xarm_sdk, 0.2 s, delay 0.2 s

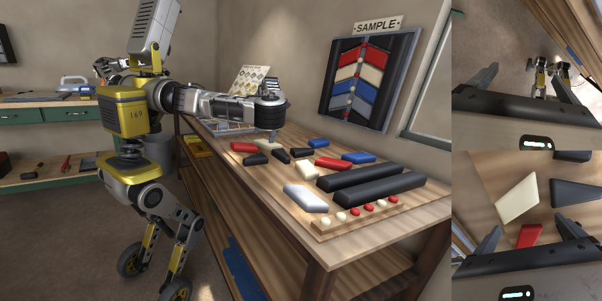R 336 -380 78, 2 3 -100, -49 -87 -4, 110. L 302 296 158, 0 0 -100, 0 -100 0, 110. Base. Camera -452 -774 364, 73 56 -39, 61 -79 3
right.set_servo_cartesian([336.2, -380.1, 77.6, -177.9, -0.2, -29.4])
right.set_gripper_position(847)
left.set_servo_cartesian([302.2, 295.9, 157.7, 179.9, 0.0, 0.0])
left.set_gripper_position(850)
base.move(0.0, 0.0, 0.0)

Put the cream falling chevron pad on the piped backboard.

right.set_servo_cartesian([303.2, -471.2, 77.1, -179.0, -0.2, -29.9])
left.set_servo_cartesian([302.1, 296.1, 157.9, 180.0, -0.1, 0.0])
base.move(-0.2, 0.0, 0.0)
